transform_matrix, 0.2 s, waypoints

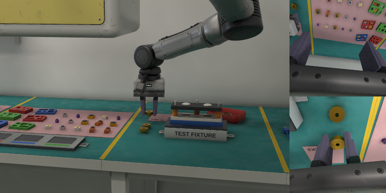R 532 -91 48, 0 0 -100, -11 99 0, 25. L 448 107 295, 0 0 -100, 0 100 0, 94. Base. Camera -658 -294 369, 96 18 -22, 18 -98 0
right matrix: -0.994 -0.110 0.000 0.532 -0.110 0.994 0.002 -0.091 0.000 0.002 -1.000 0.048; gripper: 0.025
left matrix: -1.000 0.000 0.000 0.448 0.000 1.000 0.000 0.107 0.000 0.000 -1.000 0.295; gripper: 0.094
base: 0.000 0.000 0.000

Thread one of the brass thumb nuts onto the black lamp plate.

right matrix: -0.887 -0.463 0.000 0.525 -0.463 0.887 0.002 -0.099 -0.001 0.002 -1.000 0.072; gripper: 0.000
left matrix: -1.000 0.000 0.000 0.448 0.000 1.000 0.000 0.106 0.000 0.000 -1.000 0.295
